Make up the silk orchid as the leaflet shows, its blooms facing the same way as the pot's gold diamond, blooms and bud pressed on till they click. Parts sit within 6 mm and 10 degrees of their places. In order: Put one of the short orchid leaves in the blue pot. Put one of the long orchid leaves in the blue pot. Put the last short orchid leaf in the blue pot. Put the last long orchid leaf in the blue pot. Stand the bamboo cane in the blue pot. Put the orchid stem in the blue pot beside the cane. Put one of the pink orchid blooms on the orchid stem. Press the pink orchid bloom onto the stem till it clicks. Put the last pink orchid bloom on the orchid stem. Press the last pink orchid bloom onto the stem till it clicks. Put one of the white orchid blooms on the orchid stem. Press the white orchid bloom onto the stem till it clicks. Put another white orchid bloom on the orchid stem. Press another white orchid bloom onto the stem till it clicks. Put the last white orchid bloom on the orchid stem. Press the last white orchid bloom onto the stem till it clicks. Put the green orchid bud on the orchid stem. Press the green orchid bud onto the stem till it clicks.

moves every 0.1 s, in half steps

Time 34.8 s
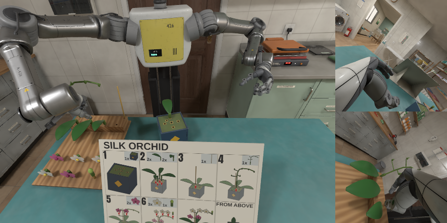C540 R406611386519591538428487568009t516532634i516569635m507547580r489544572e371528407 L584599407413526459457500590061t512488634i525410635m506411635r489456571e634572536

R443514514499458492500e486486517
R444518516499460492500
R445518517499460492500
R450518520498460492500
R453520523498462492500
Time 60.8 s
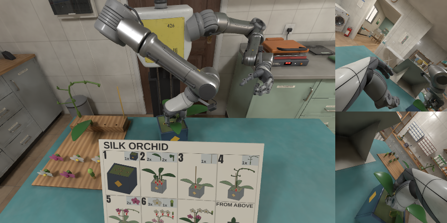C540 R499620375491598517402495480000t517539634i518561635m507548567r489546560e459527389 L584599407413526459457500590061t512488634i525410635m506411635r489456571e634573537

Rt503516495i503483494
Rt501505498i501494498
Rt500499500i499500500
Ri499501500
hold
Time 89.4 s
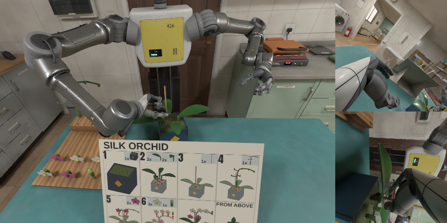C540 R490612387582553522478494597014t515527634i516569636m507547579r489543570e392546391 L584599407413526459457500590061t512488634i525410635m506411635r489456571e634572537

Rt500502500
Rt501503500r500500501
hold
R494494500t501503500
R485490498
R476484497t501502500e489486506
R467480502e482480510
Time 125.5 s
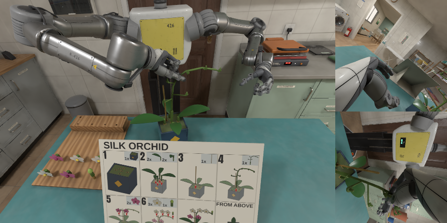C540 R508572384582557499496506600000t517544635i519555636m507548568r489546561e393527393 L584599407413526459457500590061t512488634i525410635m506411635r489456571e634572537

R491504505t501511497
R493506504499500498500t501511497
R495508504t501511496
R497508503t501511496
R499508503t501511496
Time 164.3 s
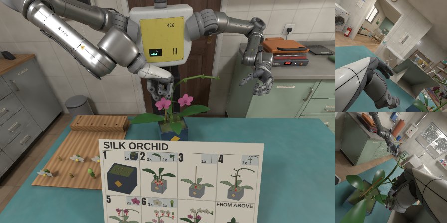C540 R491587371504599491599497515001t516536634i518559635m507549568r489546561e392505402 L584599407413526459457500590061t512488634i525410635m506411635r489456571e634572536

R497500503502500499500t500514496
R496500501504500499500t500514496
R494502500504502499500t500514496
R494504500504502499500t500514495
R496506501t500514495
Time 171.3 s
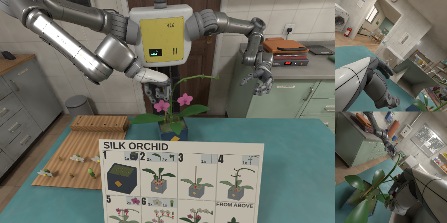C540 R490590372509599492599492509009t515531634i517566635m507548569r489545563e388509403 L584599407413526459457500590061t512488634i525410635m506411635r489456571e634572536

Rt500502501m500499505r500499506
R499496503m500499508r500499506
R499488503
R497478503m500500506r500499503
R494476502m500500502
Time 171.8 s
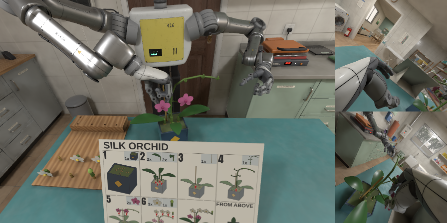C540 R490587372509599492599492509008t516533634i517568636m507547579r489544571e388507403 L584600407413526459457500590061t512488634i525410635m506411635r489456571e634572536

R494478502m500500502r500500501
R494486502
hold
hold
R499498503
Rt500502500i500497500
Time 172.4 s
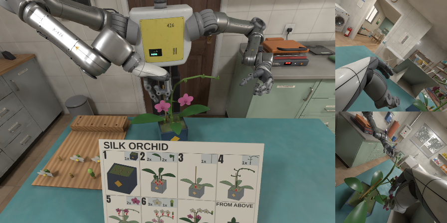C540 R489585372509599492599492509008t516533634i517568636m507547580r489544571e387506405 L584600407413526459457500590061t512488634i525410635m506411635r489456571e634572536

Rt501505500i501494500
Rt501505500i501493500
Rt501505500i501493500
Rt501505500i501493500
Rt501505500i501494499
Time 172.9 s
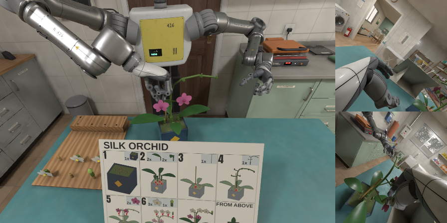C540 R489585372509599492599492509000t517540635i518559636m507547580r489544571e387506405 L584600407413526459457500590061t512488634i525410635m506411635r489456571e634572536

Rt501505500
Rt501505500
Rt500503499i500496499
R498500501t500507497i501490497m500500498r500500498
R500500500t500504498i501493498m500500496r500500497
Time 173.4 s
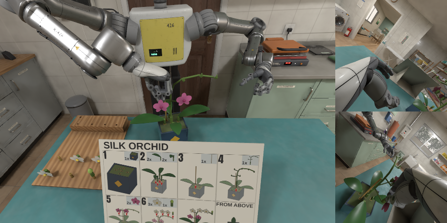C540 R489585372509599492599492509000t517543634i518555636m507547579r489544570e387506404 L584599407413526459457500590061t512488634i525410635m506411635r489456571e634572536

R500500500r500500497
R500500500m500500497r500500497
R500502500m500500497r500501497
R500506500
R499506503t501504499i501496499
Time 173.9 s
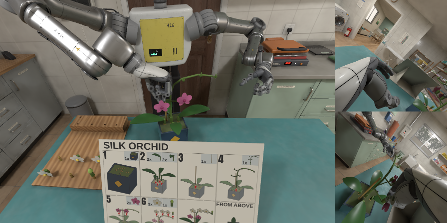C540 R490586371509599492599492509000t517543634i518555636m507547574r489545566e388507404 L584599407413526459457500590061t512488634i525410635m506411635r489456571e634572536

R499510503t501506498i501494498
R499512503t502511496i502488496m500501499r500500499
R499514504t503514495i503485494m500501497r500501497
R499518504i502486494m500500497
R499498503t503513495i501487494m500500497r500501497
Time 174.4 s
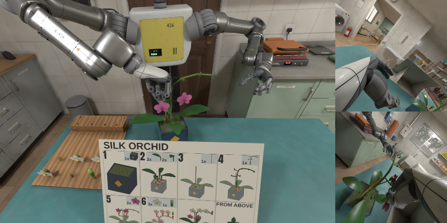C540 R490586371509599492599492509000t517543634i520554635m507547571r489546563e389507403 L584599408413526459457500590061t512488634i525410635m506411635r489456571e634572536

Rm500501497r500501497
Rt503512495i502488495
Rt502511495i501488495
Ri500489495m500500499
Rt502510495i500489495
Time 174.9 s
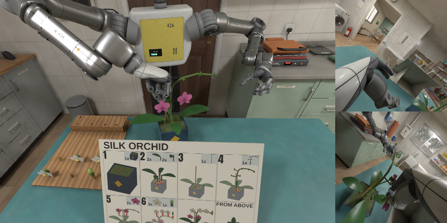C540 R490586371509599492599492509000t518544633i521554635m507549568r489546560e388507404 L584599407413526459457500590061t512488634i525410635m506411635r489456571e634572536

Rt501505498i499495498m500501498r499501498
Rt500499499i499500500m499500500r499500500
R497494505i498501500m500499503r500499502
R497486505m500499504r501498504
R489482504m500499504r501499504
R477486501t501506498i501494498m500500503r500499503
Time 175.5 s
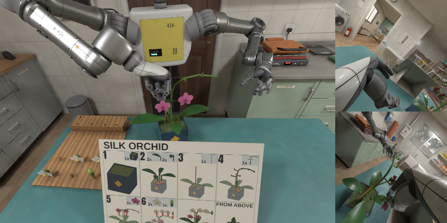C540 R490584371509599492599492509000t517542632i519556635m507548571r489545563e388506405 L584599407413526459457500590061t512488634i525410635m506411635r489456571e634572536

R456496501t498492501i499504501m500499509r500498508
R432508503t499495501i499504501
R411520503498502501500
R398528503t500499501i499500500r500500502
R394536502i500498500m500500501
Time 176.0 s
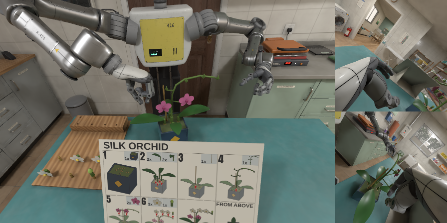C540 R472587371509599491599492508000t516537633i518559636m507547580r489543571e374510413 L584599407413526459457500590061t512488634i525410635m506411635r489456571e634572536

R395540500499502503500t500501501
R396546497499504503500t500502501i500498500
R398548495499504503500t501503500
R400550494499504503500t501504500
R401552491499504503500t501504500i500499500
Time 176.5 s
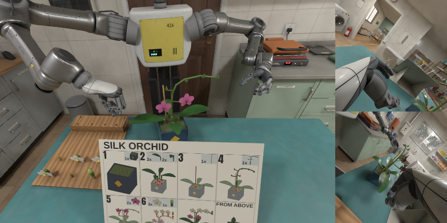C540 R445599370508599489600493506000t517539634i518557636m507547580r489543571e358519425 L584599407413526459457500590061t512488634i525410635m506411635r489456571e634572536

R404556488499504503500t501504500
R407558485499504503500t501504500i500499499
R409562483497506503500t501505500i500499500
R412564480497506505500t501505498i501493498m500500499r500500499e487526511
R417566476497508505500t500504498i501493498m500500496r500500497e492524502
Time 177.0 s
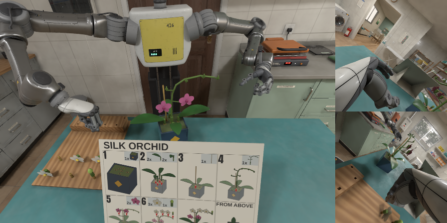C540 R420615365506599488600495501000t517544635i518557636m507547580r489543571e351528432 L584599407413526459457500590061t512488634i525410635m506411635r489456571e634572536

R422566472495508504500
R431562474493510504500m500500496r500500497
R441552481494510506500t500505499i500498499r500501498
R458536488494510506500m500500499
R477522493t501505499i500499500
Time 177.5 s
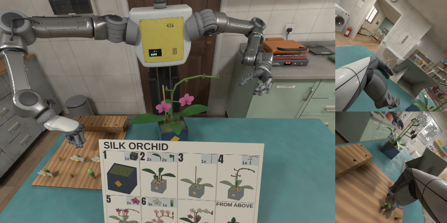C540 R403630359501599483600498493000t517541635i518553635m507547575r489544567e349535432 L584599407413526459457500590061t512488634i525410635m506411635r489456571e634572536

R488510495497504503500t501504499i500501500m500500501r500500501
Rm500500502
Rm500500502r500500502
R501498502m500500502
hold
hold
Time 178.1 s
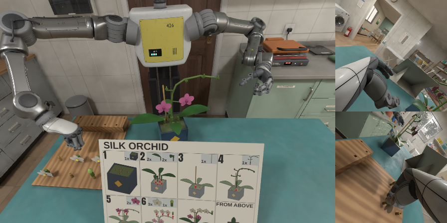C540 R401632358499598482600499492000t517541635i518554635m507547578r489544569e349535432 L584599407413526459457500590061t512488634i525410635m506411635r489456571e634572536

Ri500501500
R503498501r500499501
hold
R503498501t500503499
hold
hold
hold
Rr500500499
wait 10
Ri500502500
Rt500499499i500506501r500500501
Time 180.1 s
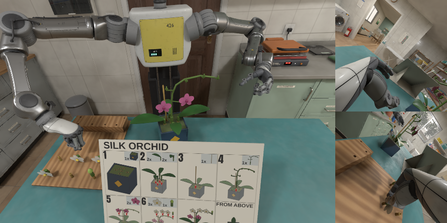C540 R402632358499598482600499492000t517541635i519553635m507547578r489543569e349535432 L584599407413526459457500590061t512488634i525410635m506411635r489456571e634572536

Rt499493499i498516502m500500502r500500502
Rt498490499i498518501
hold
Ri499506498
Rt500499500
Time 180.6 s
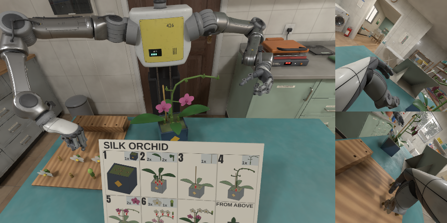C540 R402632358499598482600499492011t515531634i517570636m507547580r489543571e349535432 L584599407413526459457500590061t512488634i525410635m506411635r489456571e634572536

hold
hold
Rt500501500
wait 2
R500500500
R499506496
R499512492499502498500
R500518485
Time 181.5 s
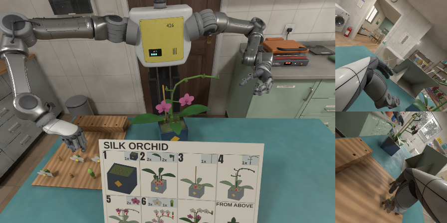C540 R402633357500598482600499491010t515532634i516570636m507547580r489543571e349537431 L584599407413526459457500590061t512488634i525410635m506411635r489456571e634572536

R499522484t500501501
R499518484500500500500
R499512490
hold
R500500500
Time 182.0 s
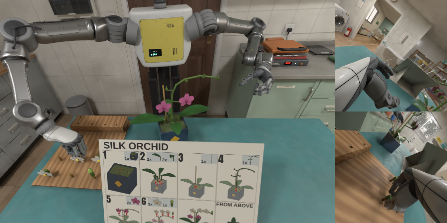C540 R402637353500598482600498491009t516533635i516570636m507547580r489543571e351540427 L584599407413526459457500590061t512488634i525410635m506411635r489456571e634572536

R499498503
hold
hold
Rt500501500
Rt501505500i500497500
Rt501506500i500496500
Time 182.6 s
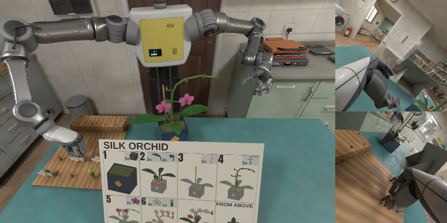C540 R402637353500598482600498491006t516535635i517568636m507547580r489543571e351540427 L584599407413526459457500590061t512488634i525410635m506411635r489456571e634572536

Rt501506500i500496500
Rt501506500i501496500
Rt500500499i501496500
Ri501495500
Rt501505499i500498499
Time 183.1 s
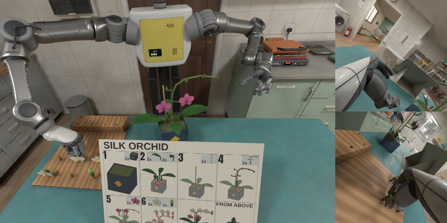C540 R402637353500598482600498491002t516537634i517563636m507547580r489543571e351540428 L584599407413526459457500590061t512488634i525410635m506411635r489456571e634572536

Rt502511498i500494498m500500499r500500499
Rt503517496i501490496m500500496r500500497
Rt502518494i502486495
Rt502517494m500500496r500500497
Rt502516495m500500497r500500497
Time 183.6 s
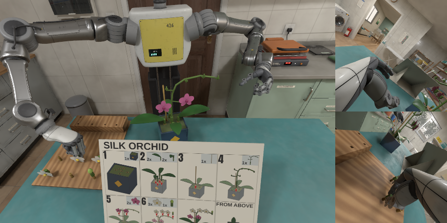C540 R401637353500598482600499491000t517540635i517563636m507547576r489543567e351540428 L584599407413526459457500590061t512488634i525410635m506411635r489456571e634572536

Rt501516495m500500497r500500497
Rt501516495m500500497r500500497
Rt501516494m500500497r500501497
Rt501516494m500500497r500501497
Rt501516494m500500497r500501497
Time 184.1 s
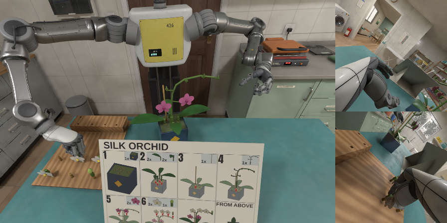C540 R401637353500598482600499491000t517540635i517563635m507547571r489544563e351540428 L584599407413526459457500590061t512488634i525410635m506411635r489456571e634572536

R503492501t501516495m500500497r500501498
R503480501t501516495m500501497
R503468501t501516495r500502499
R501462504t501516495
R506462511t501515495
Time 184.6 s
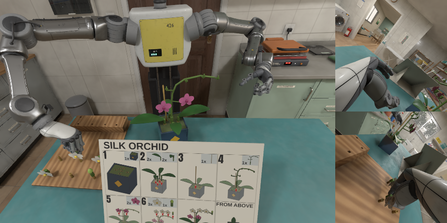C540 R402631353500598482600499491000t517540635i517563636m507548568r489547560e350537429 L584599407413526459457500590061t512488634i525410635m506411635r489456571e634572536

R513460521t501515495
R527452533t501515495
R540438546t501516495
R550424551t501515495
R557420553t501515495
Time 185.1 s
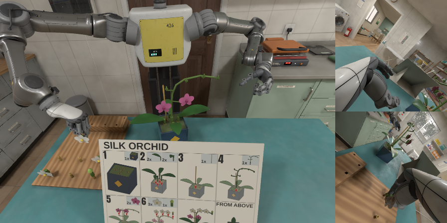C540 R411616363499598481600499490000t517540635i517563636m507548568r489547560e348528436 L584599407413526459457500590061t512488634i525410635m506411635r489456571e634572536

R562420552t501515495
R566420548t501515495e505456517
R568420543502498499500t501515495
R571420540t501515495
R573422538499496498500t501515495
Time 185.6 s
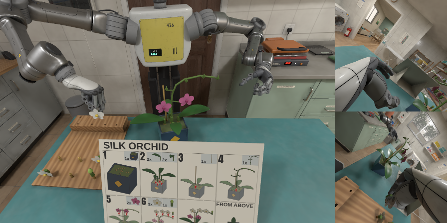C540 R429595375500598481600499491000t517540635i517563635m507548568r489547560e349517441 L584599407413526459457500590061t512488634i525410635m506411635r489456571e634572536

R576424535t501515495
R581426529501496497500t501515495
R585428523501496497500t501515495
R587432517499494496500t501515495e540454466
R590436512497494497500t501515495e547452462
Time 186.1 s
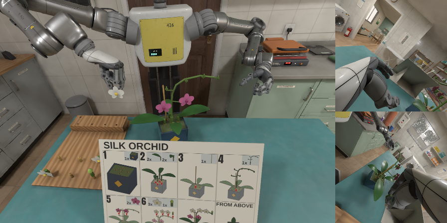C540 R451577380502598480600497495000t517540635i517563635m507548568r489547560e356507436 L584599407413526459457500590061t512488634i525410635m506411635r489456571e634572536

R590440507497494497500t501515495i503486495
R595444503499494496500t501515495
R598450498499494496500t500515495
R601454493496494495500t500515495
R602462491496492495500t500515495
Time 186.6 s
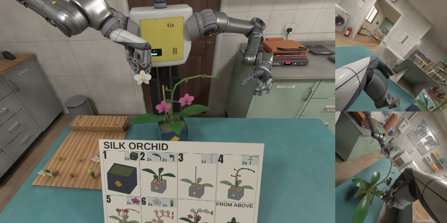C540 R477564379505598479600495501000t517540635i518563636m507548568r489547560e372495424 L584600407413526459457500590061t512488634i525410635m506411635r489456571e634572536

R602470491496492495500t500515495
R604480492496492495500t501515495
R606488496496490493500t501515495
R595496503496490493500t501515495
R577502511496492495500t501515495
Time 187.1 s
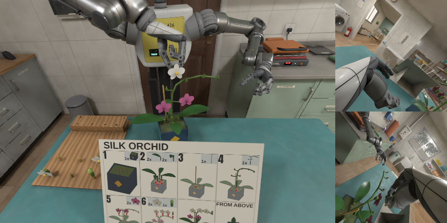C540 R504560378510597477599492509000t517540635i518563636m507548568r489547560e394491411 L584600407413526459457500590061t512488634i525410635m506411635r489456571e634572536

R553504515496494495500t501515495
R530506516t501515495
R512504513497498497500t501515495
Rt501515495
Rt501515495
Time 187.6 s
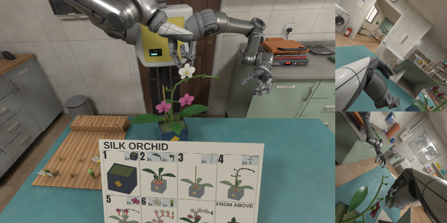C540 R511561380513596476599490512000t517540635i518563636m507548568r489547560e401490408 L584599407413526459457500590061t512488634i525410635m506411635r489456571e634572536

Rt501515495
Rt501515495
Rt501515495
Rt501515495
R495498504t502515495
Rt502515495
Rt502515495
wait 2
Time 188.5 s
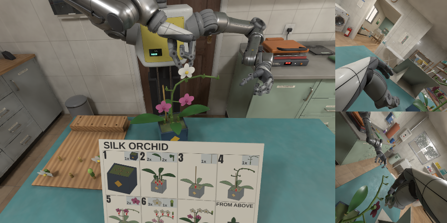C540 R511561381513596476599490512000t517540635i518563636m507548568r489547560e400490408 L584599407413526459457500590061t512488634i525410635m506411635r489456571e634572536

R500506500503500501500
R504512499504502505500
R504516499
R503516501
hold
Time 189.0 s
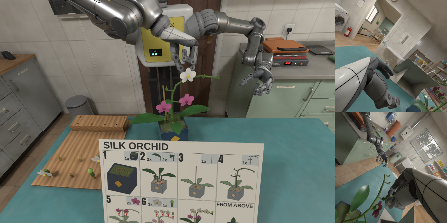C540 R512565380510597478599492511000t517540635i518563636m507548568r489547560e403490407 L584600407413526459457500590061t512488634i525410635m506411635r489456571e634572536

hold
hold
R497500503
R499504504
R499506504
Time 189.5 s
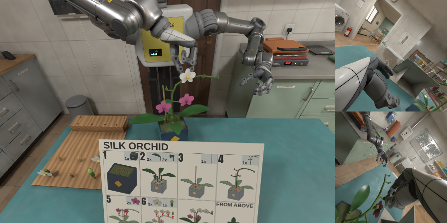C540 R512566380510597477599492511000t517540635i518563636m507548568r489547560e403490407 L584599407413526459457500590061t512488634i525410635m506411635r489456571e634572536

R497504503
R497504503
R497506503
R497506503
R496506501
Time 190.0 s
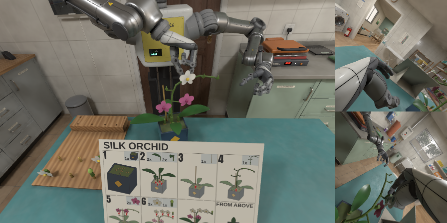C540 R512568380510597477599492511000t517540635i518563636m507548568r489547560e403491406 L584599407413526459457500590061t512488634i525410635m506411635r489456571e634572536

R496506501502500499500
R497506503
R497506503
hold
R496498501
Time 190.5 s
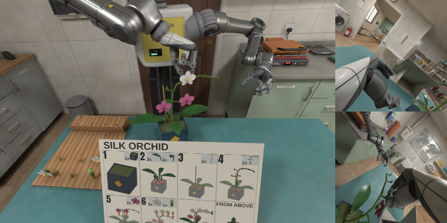C540 R512568380511597478599492511000t517541635i518563636m507548568r489547560e403492406 L584599408413526459457500590061t512488634i525410635m506411635r489456571e634572536

hold
hold
hold
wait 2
Rt502508497i500492497
Rt500501500i500499500
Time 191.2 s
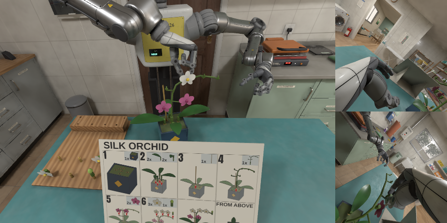C540 R512568380510597478599492511000t517540635i518564636m507548568r489547560e403492406 L584599407413526459457500590061t512488634i525410635m506411635r489456571e634572536

Rt500499500i500501500
hold
Rt500499500
Ri500501500
Rt499496500i500504500
Rt499493499i499506499m500499505r500498505
Rt499495499i498503499
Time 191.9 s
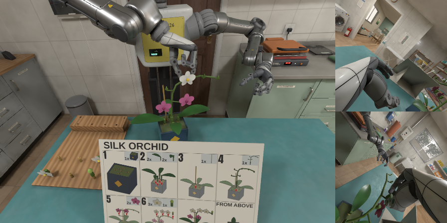C540 R512568380510597478599492511008t516534634i518569635m507548570r489545563e403492406 L584599407413526459457500590061t512488634i525410635m506411635r489456571e634572536

Ri499500500m499501508r500499506
Rm500500503r500499506
Ri500498500m500500502r500499505
R497496503m500500502r500499504
R497490503
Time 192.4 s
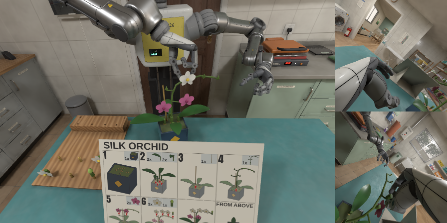C540 R512568380510597478599492511009t516533634i517568635m507548576r489544571e403492406 L584600407413526459457500590061t512488634i525410635m506411635r489456571e634572536

R499484503m500500502
R499480503m500500502
R501480504m500500502
R501484504m500500502
R501488502m500500502
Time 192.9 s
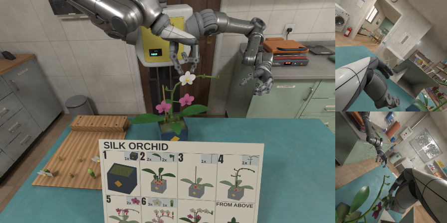C540 R512564381510597478599492511009t516533634i517568635m507548579r489544571e403490407 L584599407413526459457500590061t512488634i525410635m506411635r489456571e634572536

hold
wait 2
Rt500502500i500498500
Rt500504500i500496500m500499500
hold
Rt500503500i500496500
